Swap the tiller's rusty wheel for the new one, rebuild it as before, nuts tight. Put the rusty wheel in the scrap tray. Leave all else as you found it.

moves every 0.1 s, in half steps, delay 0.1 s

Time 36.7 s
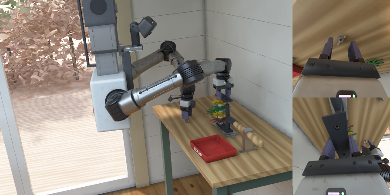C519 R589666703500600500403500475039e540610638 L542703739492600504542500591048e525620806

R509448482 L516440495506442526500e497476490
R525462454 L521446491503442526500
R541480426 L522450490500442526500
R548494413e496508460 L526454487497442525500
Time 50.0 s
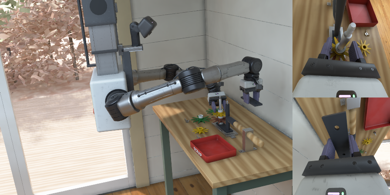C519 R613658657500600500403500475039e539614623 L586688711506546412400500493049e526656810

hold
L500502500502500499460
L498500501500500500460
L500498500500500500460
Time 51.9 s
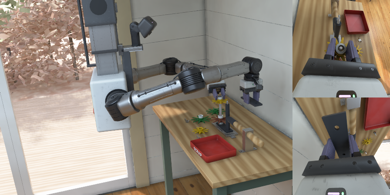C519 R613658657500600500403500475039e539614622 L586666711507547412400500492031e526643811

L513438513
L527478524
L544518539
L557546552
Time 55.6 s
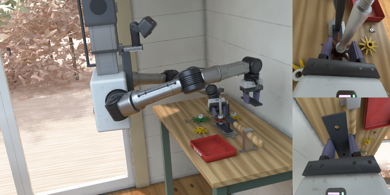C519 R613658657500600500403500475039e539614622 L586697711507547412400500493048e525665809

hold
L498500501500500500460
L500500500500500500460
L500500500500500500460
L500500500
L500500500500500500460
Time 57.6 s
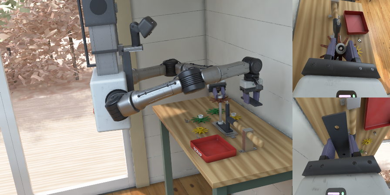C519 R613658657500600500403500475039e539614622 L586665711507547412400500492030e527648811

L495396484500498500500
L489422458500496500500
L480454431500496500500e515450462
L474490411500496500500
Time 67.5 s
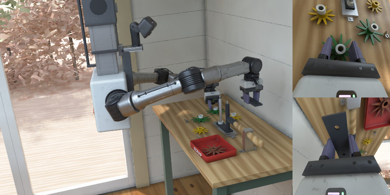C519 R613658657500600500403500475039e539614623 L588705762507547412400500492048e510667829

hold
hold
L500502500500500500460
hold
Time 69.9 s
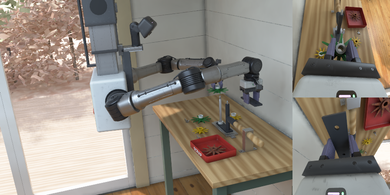C519 R613658657500600500403500475039e539614622 L587659729506548412400500492031e520644820

L497476420e529478453
L497500446e517490471
L498518476
L499514493
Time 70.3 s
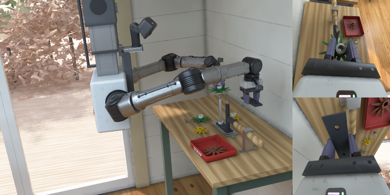C519 R613659657500600500403500475039e539615623 L586655712506548412400500493031e526639811

hold
L500500500
hold
hold
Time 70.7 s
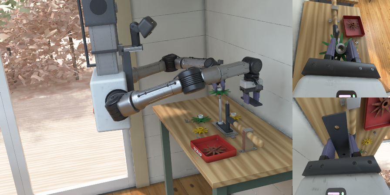C519 R613658657500600500403500475039e539614622 L586656711507547412400500492031e526640810

hold
L500510500
L500520500499500498500
L500532500
L500540500
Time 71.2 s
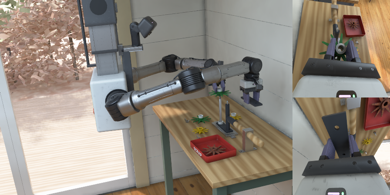C519 R613658657500600500403500475039e539614622 L586659711507547412400500492031e526642810

L500556500
L500568500
L501580502
L501584502e501546494
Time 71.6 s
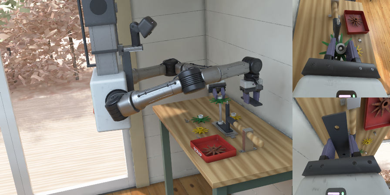C519 R613658657500600500403500475039e539614622 L586670711507547412400501492031e526649811

L500584500e497542497
L500580500
L500568500
L500550500
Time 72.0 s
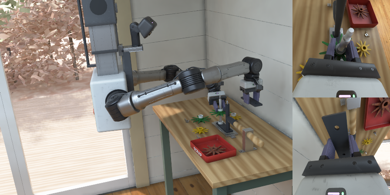C519 R613659657500600500403500475039e539614623 L586689711507547412400500492031e526659810

L500534500
L500522500500500500517
L500510500
hold
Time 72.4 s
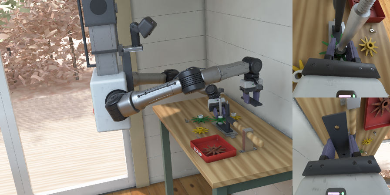C519 R613658657500600500403500475039e539614623 L586697711507547412400501492031e526665809

hold
hold
hold
hold
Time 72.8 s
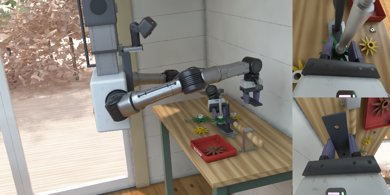C519 R613658657500600500403500475039e539614623 L586698711507547412400500493048e525665809

hold
L500492516
L502482534
L517480559
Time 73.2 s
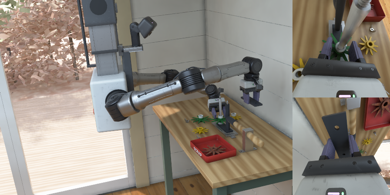C519 R613658657500600500403500475039e539614623 L586697713507547412400501492048e525665810

L534484573e488492520
L553498575
L568508571
L569518560
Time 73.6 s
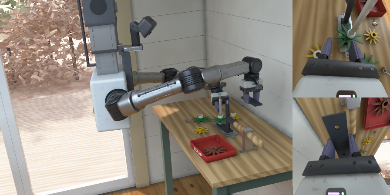C519 R613658657500600500403500475039e539614622 L595695729507547412400500492048e523663813

L566518550
L550518534
L535514521
L518506509
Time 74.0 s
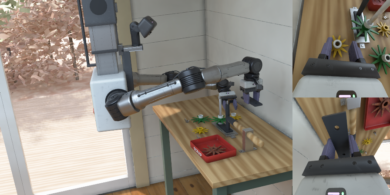C519 R613658657500600500403500475039e539614622 L607698738507546412400500493048e527667805

hold
hold
hold
hold
L502518483
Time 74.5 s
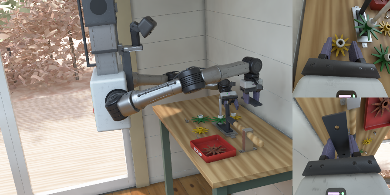C519 R613658657500600500403500475039e539614622 L609699739507547412400500493048e528667803

L504534466
L502534465
L501524476
L501514489501500502500
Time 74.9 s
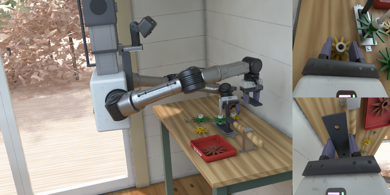C519 R613658657500600500403500475039e539614622 L609705733507547412400500493048e529670799

L501504494
L502500499500500500500
L500500500500500500460
L500500500500500500460
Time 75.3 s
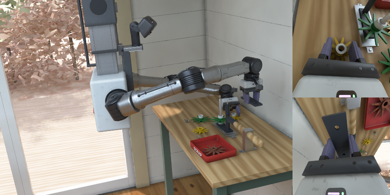C519 R613658657500600500403500475039e539614622 L609706732507547412400500493048e530671797

L500500500500500500460
hold
L500500500500500500460
hold
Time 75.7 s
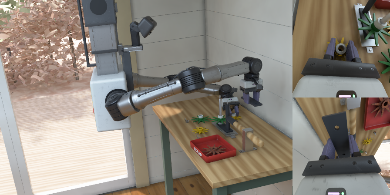C519 R613658657500600500403500475039e539614622 L609706732506547412400500493032e530671797

hold
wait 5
L500486500e502486506
L500468500
L501444502
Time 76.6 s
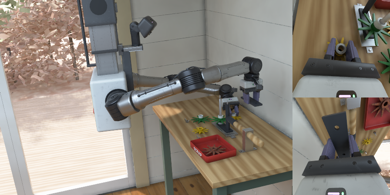C519 R613658657500600500403500475039e539614622 L609705732506547412400500493031e530670798

L501428502
L500412500
L497402497e499446518
L486400486e499442521
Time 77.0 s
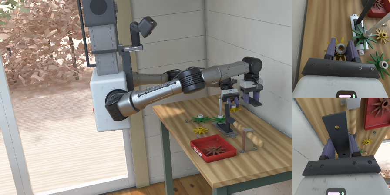C519 R613658657500600500403500475039e539614622 L609690732507547412400500492031e530662801

L473404476e496448524
L461414465e489458524
L451422455e492454522
L446430449
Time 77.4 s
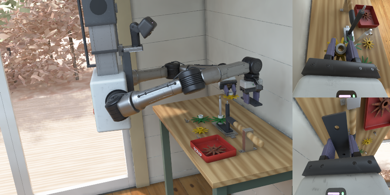C519 R613658657500600500403500475039e539614622 L604669727507547412400500492031e529651806

L440440448
L442446447
L447466450
L462496466
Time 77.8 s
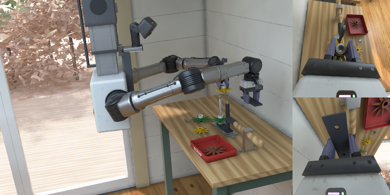C519 R613658657500600500403500475039e539614623 L591655716507547412400500492031e527641810

L483518485
L496518495
hold
hold
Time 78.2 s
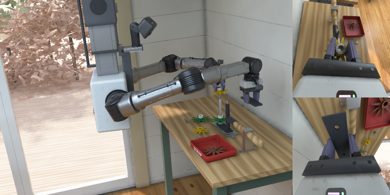C519 R613658657500600500403500475039e539614623 L586657711507547412400500492031e527641810

hold
L500508500
L500518500
L500530500
L501542502
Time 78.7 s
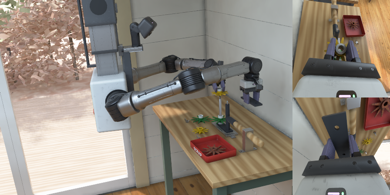C519 R613658657500600500403500475039e539614623 L586659711507547412400500493031e527642810

L501558502e500526503
L500570500
L500580500
L500580500
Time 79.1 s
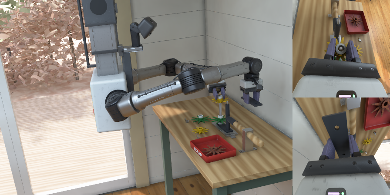C519 R613658657500600500403500475039e539615623 L586671711506547412400500493031e527649811

L500568500
L500552500
L501534502
L500522500500500500517
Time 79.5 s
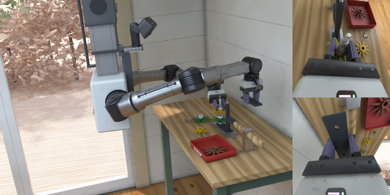C519 R613658657500600500403500475039e539615623 L586686711506547412400500493031e526658810

L500510500
L500504500
hold
hold
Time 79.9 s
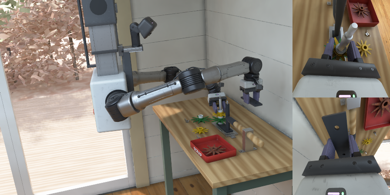C519 R613658657500600500403500475039e539615623 L586689711506547412400500493043e526660810

hold
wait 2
L500492513
L495484529e486484524
L485484551
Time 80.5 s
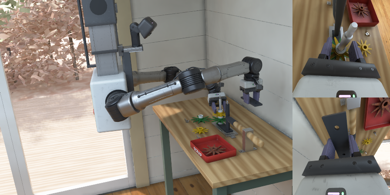C519 R613658657500600500403500475039e539615623 L586688712506547412400500493048e526660810

L473492565
L457510571
L446522570
L440532566
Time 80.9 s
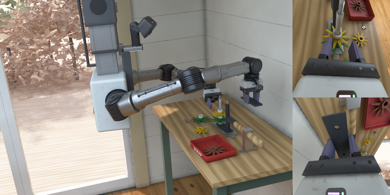C519 R613658657500600500403500475039e539614622 L580687725507547412400500492048e518658821

L438536560
L445536550
L450534540e453506538
L464526529
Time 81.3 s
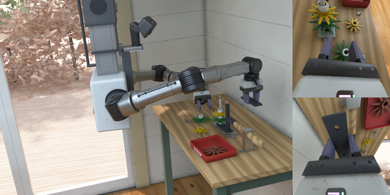C519 R613658657500600500403500475039e539614622 L567694738507547412400500492048e505662834

L475518520
L489510509
hold
hold
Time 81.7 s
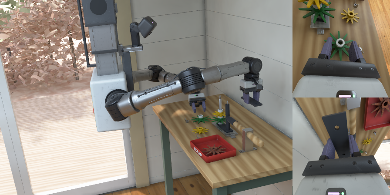C519 R613658657500600500403500475039e539614622 L561699743507547412400500493048e499663838

hold
hold
L502516483
L502532468
L502534465
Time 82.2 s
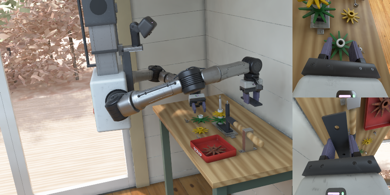C519 R613658657500600500403500475039e539614622 L562700741506547412400500493048e500663837

L503524475
L501514489
hold
L500500500
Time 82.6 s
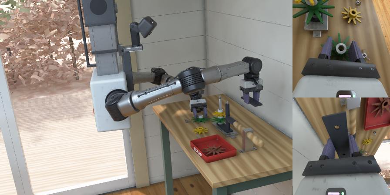C519 R613658657500600500403500475039e539614623 L562705736506547412400500493048e503667834

L500498500500500500460
L500500500500500500460
L500500500500500500460
hold
L500500500500500500461
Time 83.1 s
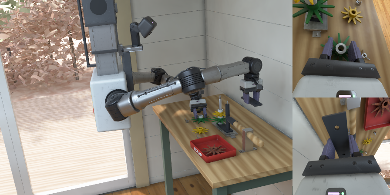C519 R613658657500600500403500475039e539614622 L562706736506547412400500493039e503667834

hold
hold
hold
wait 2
L500484500
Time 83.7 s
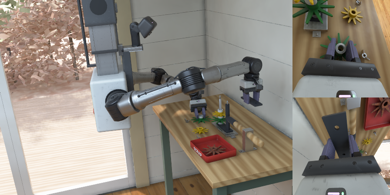C519 R613658657500600500403500475039e539614622 L562706736506547412400500493030e503667834

L500466500
L503440500
L500420500
L500402500e500444510
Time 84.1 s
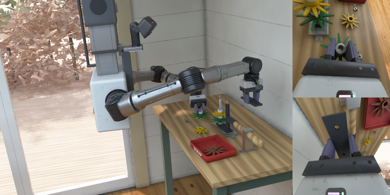C519 R613658657500600500403500475039e539614622 L562696736506547412400500493030e503663835

L502394499e504444505
L509392492e512448496
L518398481e521448488
L535408464
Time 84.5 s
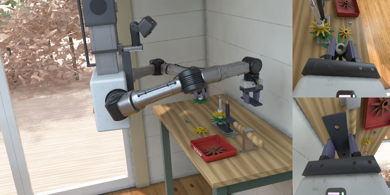C519 R613658657500600500403500475039e539614622 L563673735506547412400500493030e504651836

L549420450
L562432437
L567448430
L567464430
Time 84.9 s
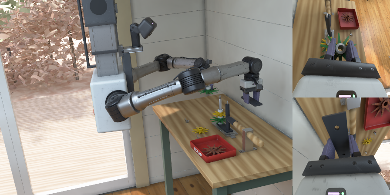C519 R613658657500600500403500475039e539615623 L575657723506547412400500493030e515642826

L562480437
L543504458
L522524480
L507522497
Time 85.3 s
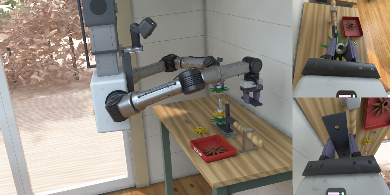C519 R613658657500600500403500475039e539615623 L586654711506547412400500493030e526641811

L502510499
hold
L500500500
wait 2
L500508500
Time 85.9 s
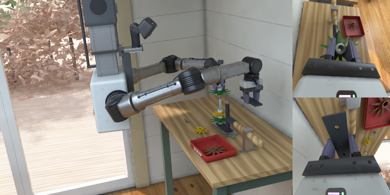C519 R613658657500600500403500475039e539615623 L586657711506547412400500493030e527642810

L500520500
L500532500
L500542500
L500558500
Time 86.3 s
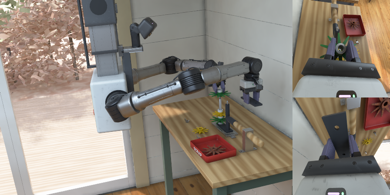C519 R613658657500600500403500475039e539615623 L586660711506547412400500493030e527645810

L500568500
L498564501
L500552503
L500536500
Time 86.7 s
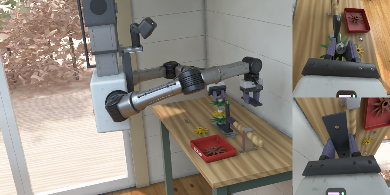C519 R613658657500600500403500475039e539615623 L586674711506547412400500493030e526653811

L500524500500500500518e498504501
Le500498500
hold
L500500500
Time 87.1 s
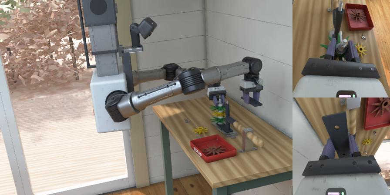C519 R613658657500600500403500475039e539615623 L586680711507547412400500493030e526655810

hold
hold
hold
hold
L498492517
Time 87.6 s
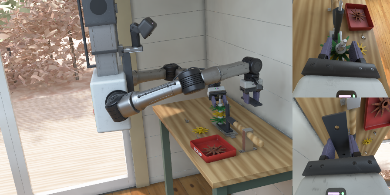C519 R613658657500600500403500475039e539615623 L586680711506547412400500493048e526655810

L494480533
L478472549
L458470552
L428482538
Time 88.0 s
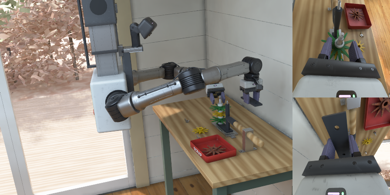C519 R613658657500600500403500475039e539615623 L584676717507547412400500493048e523654816

L406498514e454486555
L404518490e466490538
L413538472e481498521
L436560456e503506497
